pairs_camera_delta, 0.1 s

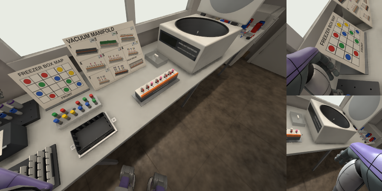R 397 -9 166, 0 58 81, 21 -80 57, 96, tips 15 -12 123, 21 106 124, 4 106 125, -13 107 122. L -630 17 396, 1 58 81, -31 78 -55, 29, tips 15 -25 124, 24 -69 125, 6 -69 126, -10 -40 66. Base. Head 12 54. Camera 1244, 0 -58 -81

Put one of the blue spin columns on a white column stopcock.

R: position x=+0 y=+0 z=+0 rotation rx=-0.1 ry=+0.1 rz=+0.0 thumb thumb_x=+0 thumb_y=+0 thumb_z=+0 index index_x=+0 index_y=+0 index_z=+0 ring ring_x=+0 ring_y=+0 ring_z=+0 | L: position x=-14 y=+29 z=+34 rotation rx=+0.0 ry=-0.8 rz=-0.1 grip=-1 thumb thumb_x=+0 thumb_y=+0 thumb_z=+0 index index_x=+0 index_y=+0 index_z=+0 middle middle_x=+0 middle_y=+0 middle_z=+0 ring ring_x=+0 ring_y=+0 ring_z=+0 | base forward=+0 left=+0 turn_left=+0.0 | head pan=+0.2 tilt=-0.1
